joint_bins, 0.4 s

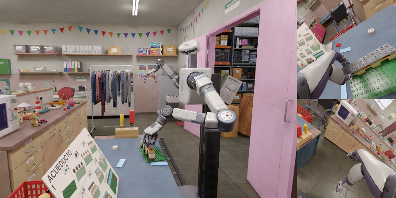R joints -44 73 89 122 92 -98 15, 339 -477 451, 0 0 -100, 100 0 0, 96, tips 15 -12 123, 21 106 124, 4 106 125, -13 107 122, -28 104 102. L joints -21 52 2 129 24 -68 49, 407 354 107, 2 -5 -100, -96 -26 0, 26, tips 16 -25 124, 23 -66 126, 6 -67 125, -10 -43 56, -22 -42 51. Torso joints 800. Base. Camera 491 1399 522, -7 -99 -13, -100 7 0

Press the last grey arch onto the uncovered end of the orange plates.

128 128 128 128 128 128 128 255 128 128 128 128 128 128 128 128 128 128 128 128 128 128 128 129 129 129 130 129 126 128 83 126 145 132 129 117 130 128 120 131 128 128 128 128 128 128 128 128 128 128
